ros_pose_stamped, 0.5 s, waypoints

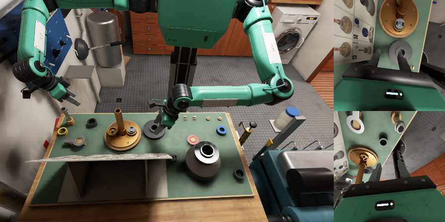R 457 -483 1095, -28 31 -91, -74 -67 0, 48. L 515 -120 1032, 4 -42 -91, -100 -9 0, 50. Base. Camera 980 -78 1685, -65 0 -76, -7 100 6
right_pose: {position: {x: 0.4566, y: -0.4832, z: 1.0954}, orientation: {x: -0.893, y: 0.396, z: 0.196, w: 0.087}}
right_gripper: {position: 0.0477}
left_pose: {position: {x: 0.5155, y: -0.1196, z: 1.0317}, orientation: {x: 0.723, y: -0.657, z: 0.159, w: 0.144}}
left_gripper: {position: 0.0502}
base: {forward: 0.0000, left: 0.0000, turn_left: 0.000}

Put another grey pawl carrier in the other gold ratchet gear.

right_pose: {position: {x: 0.4567, y: -0.4830, z: 1.0954}, orientation: {x: -0.893, y: 0.396, z: 0.197, w: 0.087}}
left_pose: {position: {x: 0.5893, y: -0.0339, z: 1.0217}, orientation: {x: 0.766, y: -0.627, z: 0.111, w: 0.094}}
base: {forward: 0.0000, left: 0.0007, turn_left: 0.000}
